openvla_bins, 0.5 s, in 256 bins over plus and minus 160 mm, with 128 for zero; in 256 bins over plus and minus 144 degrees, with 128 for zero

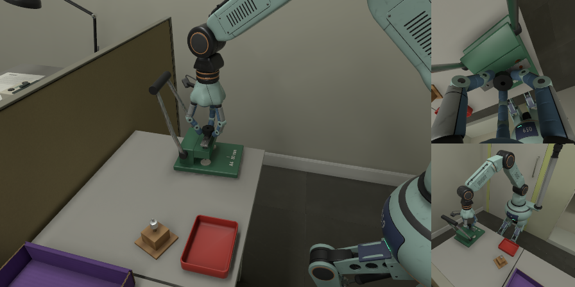R -21 -43 839, 0 82 57, 97 -15 22, 34, tips 0 -26 147, 21 12 148, -22 13 147. Base. Camera 557, 0 -82 -57

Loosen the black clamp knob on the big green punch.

128 128 128 128 129 128 24 128 146 118 103 114 112 151 115 114 128 128 128
